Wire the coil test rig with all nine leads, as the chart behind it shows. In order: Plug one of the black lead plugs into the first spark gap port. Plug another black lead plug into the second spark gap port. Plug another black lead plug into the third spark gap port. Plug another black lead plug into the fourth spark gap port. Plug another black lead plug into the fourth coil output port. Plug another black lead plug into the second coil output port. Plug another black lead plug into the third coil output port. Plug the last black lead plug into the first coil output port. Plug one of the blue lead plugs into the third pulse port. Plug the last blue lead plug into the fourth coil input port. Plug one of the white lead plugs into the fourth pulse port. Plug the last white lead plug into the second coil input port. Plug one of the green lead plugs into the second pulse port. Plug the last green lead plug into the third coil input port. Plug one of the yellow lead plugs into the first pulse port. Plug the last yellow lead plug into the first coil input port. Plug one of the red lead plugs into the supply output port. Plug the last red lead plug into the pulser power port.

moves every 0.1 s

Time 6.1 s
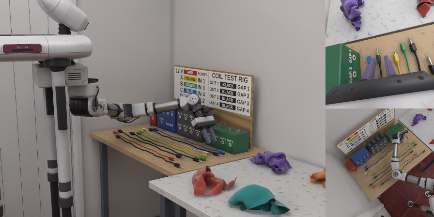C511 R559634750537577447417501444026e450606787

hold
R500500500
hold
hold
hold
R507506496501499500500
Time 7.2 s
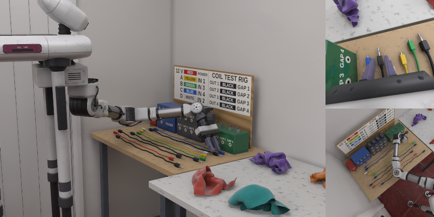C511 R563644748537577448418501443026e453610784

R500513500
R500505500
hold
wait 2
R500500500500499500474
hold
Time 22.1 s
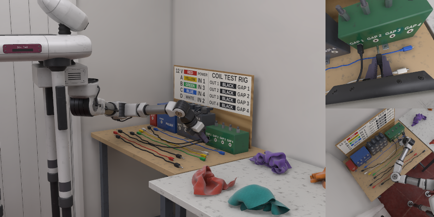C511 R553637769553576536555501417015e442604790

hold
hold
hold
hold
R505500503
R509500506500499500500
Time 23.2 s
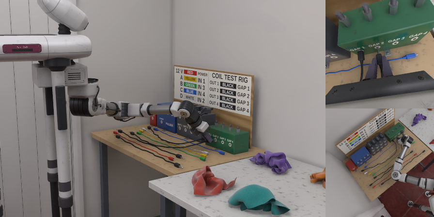C511 R558637773553576537557500418015e446604788

hold
hold
hold
R505501504
R510501507
R513501509
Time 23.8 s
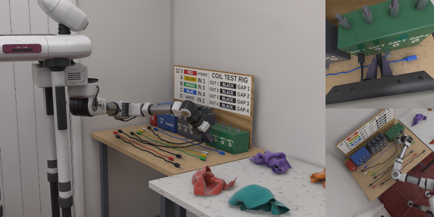C511 R560637774553577537557501418015e448603788

R512501509
R512502509
R511502508
hold
hold
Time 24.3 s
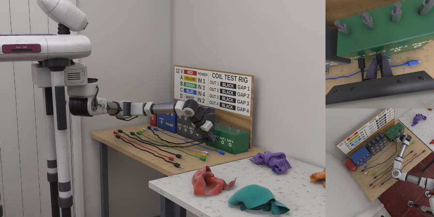C511 R563637776552577537557501418015e450603787

R503502503
R500502501
R499501500500500499500
hold
hold
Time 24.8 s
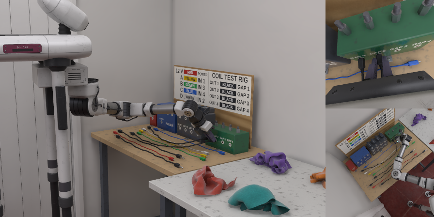C511 R563637776553576537557500418015e449603788

R500501500500500500511
hold
hold
hold
R499498499
R494490496
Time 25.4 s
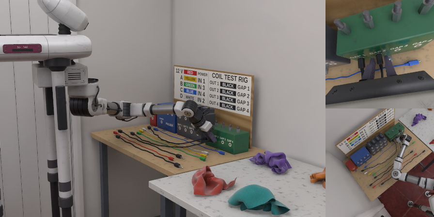C511 R562638776553576537557500418026e449603788

R488481493500501500500
R486482490500507500500
R486489488500514500500
R485495487500518500500
R483497486500519500500
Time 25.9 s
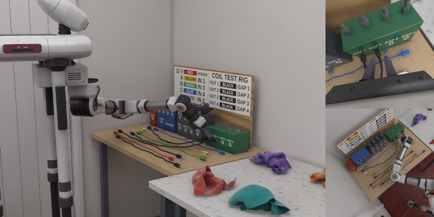C511 R556631770558576528543501410026e441601791

R481499485499519500500
R481501485499519500500
R481502485500519500500
R481502486500520501500
R481502486500520501500
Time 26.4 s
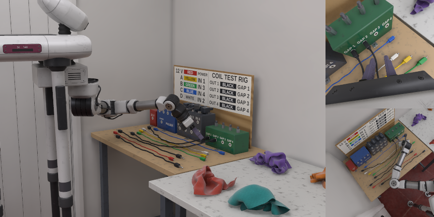C511 R546631763564576507510501400026e427602794

R481501486499519500500
R481502486499519500500
R482502487499519500500
R482502488500519500500
R482502488500519500500
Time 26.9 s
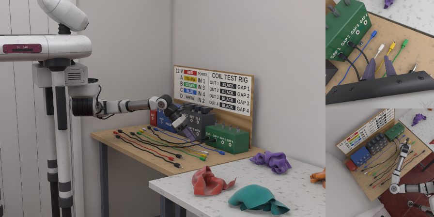C511 R536632756563576485476501403026e417603795

R482502488500519500500
R482502487499519500500
R482502487499519500500
R481502487500520500500
R479502487500520500500
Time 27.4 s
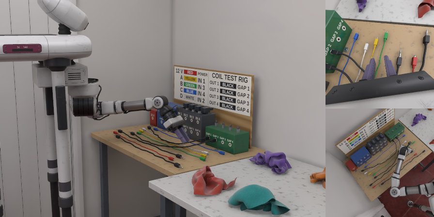C511 R527633749554576465445501416026e410604795

R478502486500519501500
R477501486500519501500
R477502486500519500500
R479502488499517500500
R484502490499514500500
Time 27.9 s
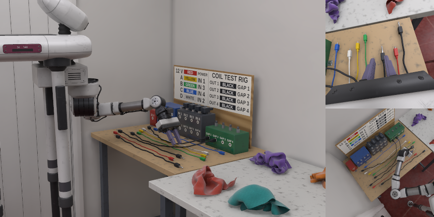C511 R516634742540577450421501439026e407606794

R491500494500508500500
R496500498
hold
hold
hold
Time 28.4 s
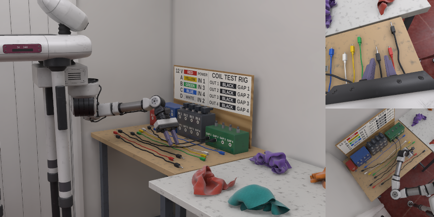C511 R513635741537577447417501444026e406606794

R506510497500500501500e508508498
R511520494500499501500e511512497
R512524493
R508521495
R504518496
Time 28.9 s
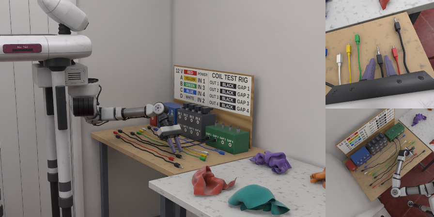C511 R517644739536577447417500444026e410611793

R503516497
R502510498
hold
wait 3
R500500500500500500474
hold
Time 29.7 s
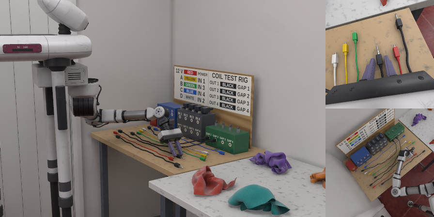C511 R518647738536577447417500444026e411613792

hold
hold
hold
hold
R500498501
R501488502500499500500
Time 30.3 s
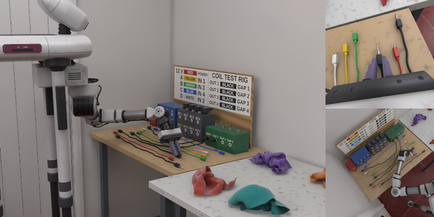C511 R518646738536577447418500443015e411613792

R502477503500497500500
R505471504500491500500
R510470505500485500500
R514468506500481500500
R517467507500479500500
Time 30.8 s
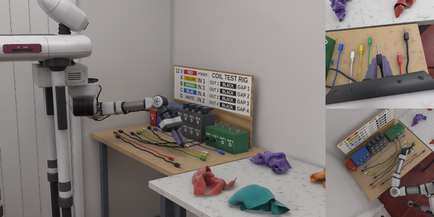C511 R523631741547577457432500427015e411605795

R519468507500479500500
R520471508500479500500
R521476508500480500500
R521481508501480500500
R522486508501479499500
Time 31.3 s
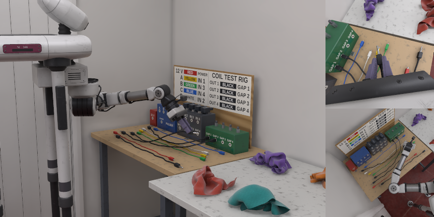C511 R533619744559577476462500407015e418593797

R523491509500479499500
R524496510500479500500
R525501510500479500500
R525507509501479500500
R524512509501480500500
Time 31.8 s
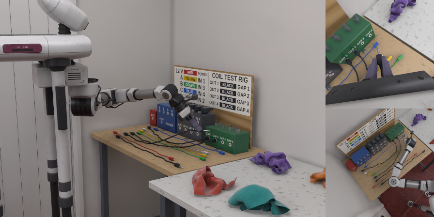C511 R545619749564577499498501400015e431588796

R523516509500480500500
R521521509500479500500
R520524509501479500500
R519527509501479500500
R517526510500480500500
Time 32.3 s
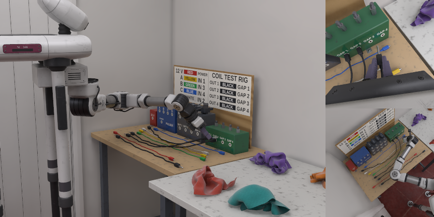C511 R556630754560577522534500406015e445591791

R515524510500480500500
R512520510501482500500
R509516508501485500500
R505510505500491500500
hold
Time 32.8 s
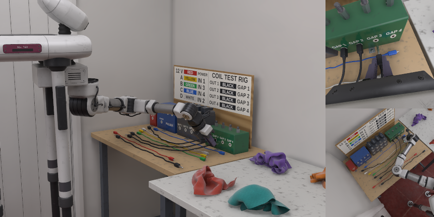C511 R561638758553577536556500417015e455596786

hold
hold
hold
R504499504501500500500
R508499507
R510499508
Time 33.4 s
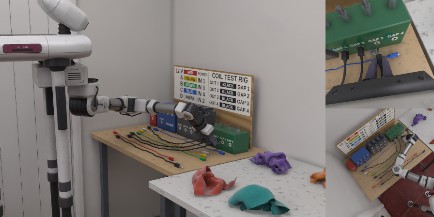C511 R563638760553577537556501417015e456596786

R509500506
R507500505
R507500505
hold
hold
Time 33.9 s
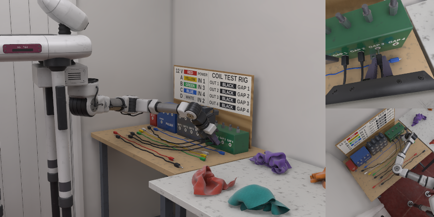C511 R566637762553576537556501417015e457595785

hold
R505501504
R510501508
R513501510
R512501509
R512502509
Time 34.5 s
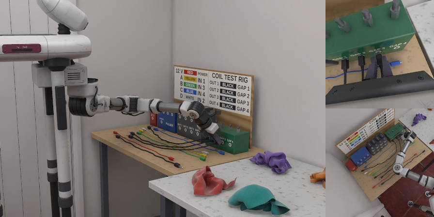C511 R569637764552577536556501417015e459595784

R511502508
hold
hold
R502502503
R499502501
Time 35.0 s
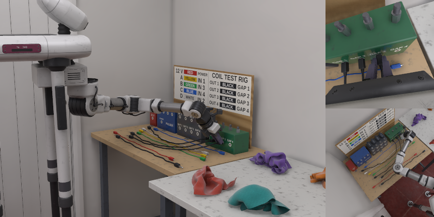C511 R570637765552577536556501417015e460595784

hold
R499501501
R499501501
hold
R499501501500499500511
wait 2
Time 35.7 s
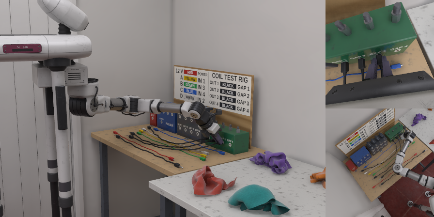C511 R570637765553576536556500417016e459595784

hold
hold
hold
R499498499
R495489495
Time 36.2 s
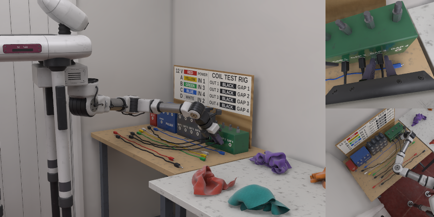C511 R570637765553576537557501418026e459595784

R489480491500501500500
R484479485500508500500
R482485482500514500500
R481490481500518500500
R481494479499519500500
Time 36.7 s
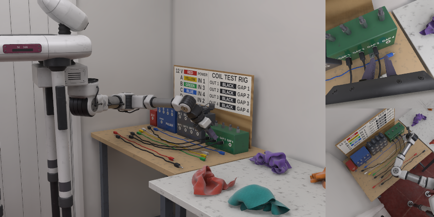C511 R561629756559576526539501408026e452592788

R480497479499520500500
R480498478500520501500
R478499477500520501500
R477499476500519500500
R475500475499519500500
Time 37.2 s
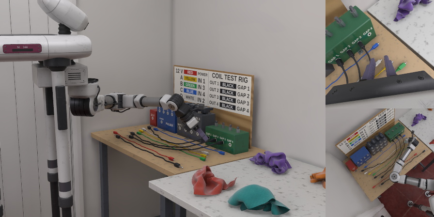C511 R550628745565576505506501400026e441593793

R474500473499520500500
R474500473499520500500
R474500475500519500500
R475500476500519501500
R475500476500520501500
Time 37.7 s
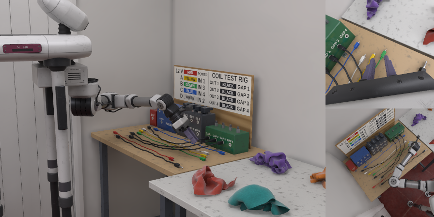C511 R537628731562577483472501404026e430593795

R476501476499520500500
R476502477499520500500
R475504477500519500500
R475504477500519500500
R475505477500520501500
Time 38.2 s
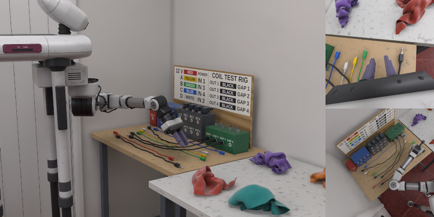C511 R524630719553577463441502419026e424593796

R475506477499520501500
R475508478499520500500
R476509479500519500500
R478508481500517500500
R482507484500514501500
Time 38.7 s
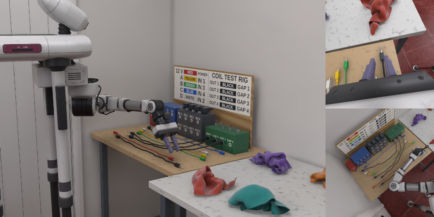C511 R513634709538577448418501443026e422596796

R489505491500509501500
hold
hold
hold
hold
R509506495499499500500
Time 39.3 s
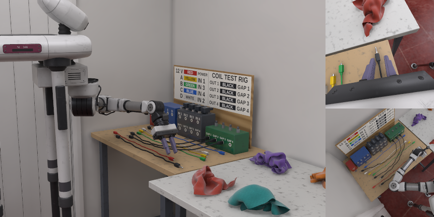C511 R511635707534577446415501447026e422597796

R516513491499498499500
R514519492
R506522496500499500500
R501522499
R500520500
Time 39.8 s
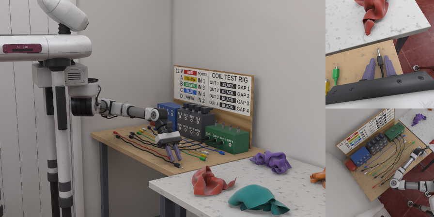C511 R516644705535576446416501446026e427601794

R500513500
R500505500
hold
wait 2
R500500500500500500474
hold
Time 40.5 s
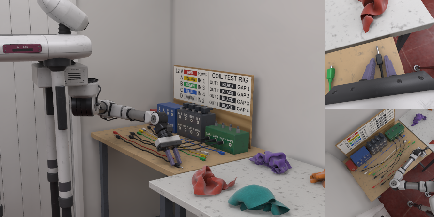C511 R516647705536576446416501446026e426603794

hold
hold
R500498501
R501489502500499500500
R502478504500498500500
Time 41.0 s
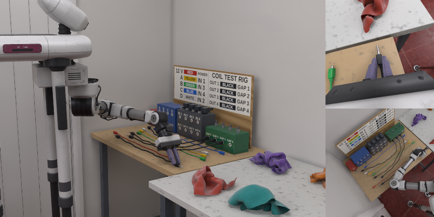C511 R516646705536576446416501445015e426602794

R506470507500492500500
R511467510500485500500
R516465513500481500500
R520463514500481500500
R521464515500481500500
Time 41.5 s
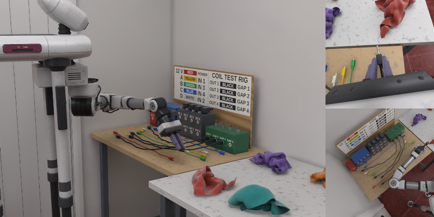C511 R522629710547576456432501427015e428593796

R521468516500481500500
R522472517500481500500
R524476517500481500500
R525481518501481500500
R525486519501481499500
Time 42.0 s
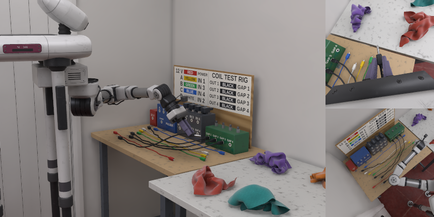C511 R533615719559577474460500408015e435582795

R526492520500480499500
R527497521500480500500
R528502521500481500500
R528506521501481500500
R526511521501480500500
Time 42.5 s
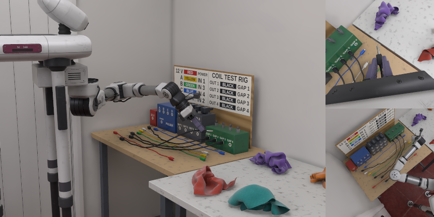C511 R547613729564576496493500400015e444579793

R525515520501480500500
R524520520500481500500
R523524519500481500500
R522528519500481500500
R522531518501481500500
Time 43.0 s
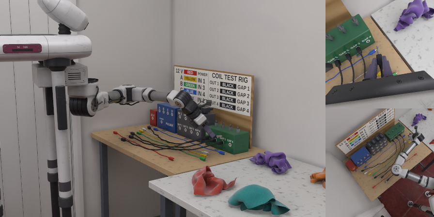C511 R559624739562577517527500404015e455583788

R520530517501481500500
R517528515500481500500
R514522512500483500500
R510517509500487500500
R505509505501492500500
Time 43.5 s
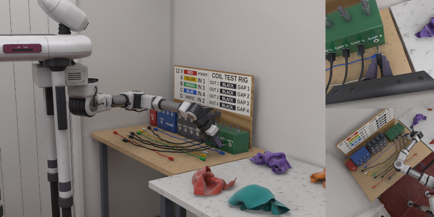C511 R568637747554577535555500416015e465589781

hold
R500500500
hold
hold
R505500502
R510500505
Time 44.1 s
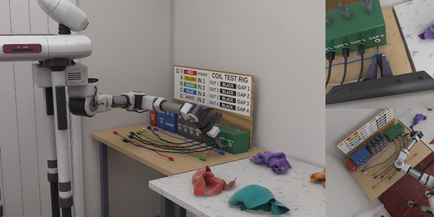C511 R569637748553577537557500418015e467590780

R511500506
R509500506
R508500505
R507500505
hold
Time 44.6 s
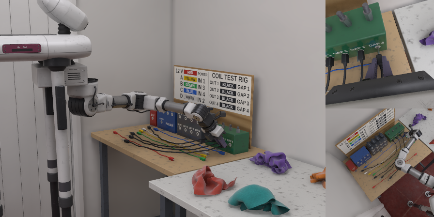C511 R573637750553576537557500418015e468590779

R502502502499500500500
R500501501
hold
R501501501
R505501504
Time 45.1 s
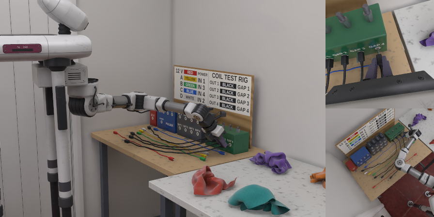C511 R574637750553576536557499418015e468590779

R510501507
R513501509
R512502509
R512502509
R510502508
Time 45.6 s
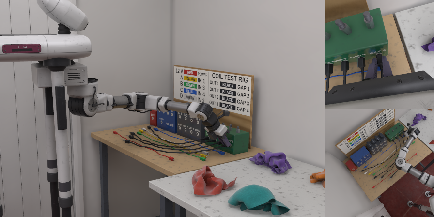C511 R578637753553577536557499418015e470590778

R507502506
R506502505
R503502503
R500502501
R499502500
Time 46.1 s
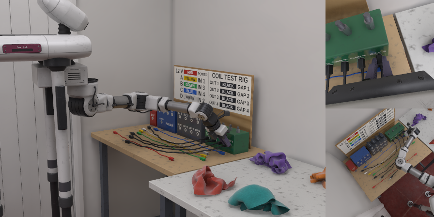C511 R578637753553577536557499418015e470590778

hold
hold
R499502501500500501511
hold
hold
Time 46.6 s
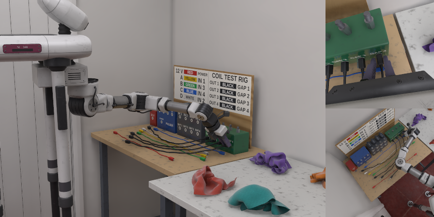C511 R578638754553577536557500418026e470590778

hold
R499498499
R494488498
R486479498500499500500
R475477504500492500500
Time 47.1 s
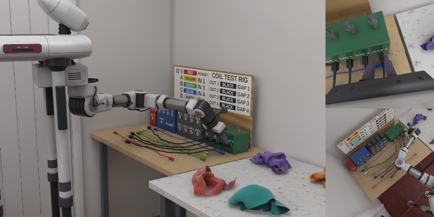C511 R574632753552577537558500418026e468588779

R466483509500486500500
R462490514500482500500
R460495517500480500500
R456498519501479500500
R452499520501479501500
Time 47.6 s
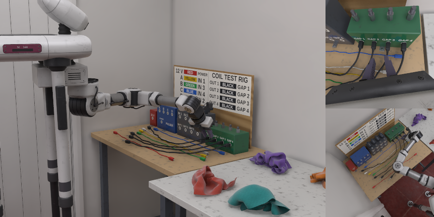C511 R553628761538576552581499441026e461586784

R450499521500480501500e478490513
R450500521500480501500
R450500521500480501500
R451501519500479501500
R452500520500479500500
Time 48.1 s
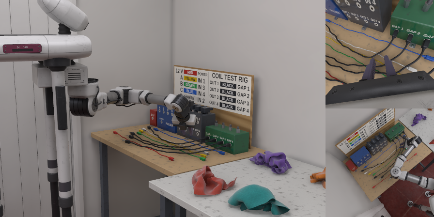C511 R528628771518577562596500472026e449584791

R452501519500479501500e479447506
R452501519500479501500e483405498
R451498520501479501500e482417494
R451501517500479501500e477465498
R452499518499479500500
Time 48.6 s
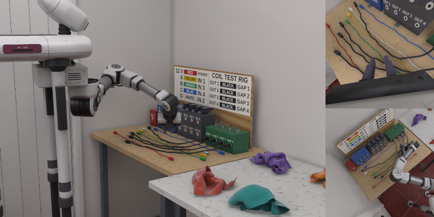C511 R504629780495576564600500507026e438557791

R451500518499479500500
R452500517500480500500
R453501516500480501500
R453502516500480501500
R453504516500480501500
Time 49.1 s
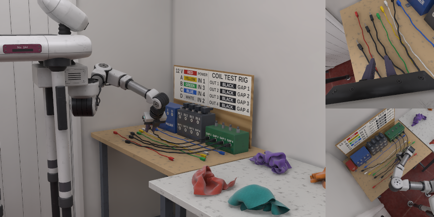C511 R480629788474577558591500541026e422557794

R454507515500480501500e471487498
R455510515500480501500e473485496
R457510514500481500500
R464510511500484500500
R474509508500488500500
